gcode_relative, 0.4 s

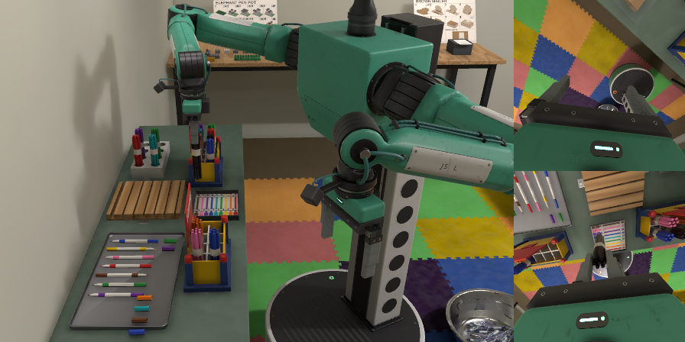R 472 -160 261, 0 -1 -100, -40 -92 1, 25. L 437 516 321, 0 0 -100, 0 -100 0, 110. Base. Camera 879 1067 850, -39 -79 -48, -90 44 0

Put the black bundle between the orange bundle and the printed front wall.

T1 G91 G1 X15.5 Y95.2 Z-2.3 A0.0 B0.0 C0.0 S0.4
T2 G91 G1 X0.1 Y0.3 Z-0.2
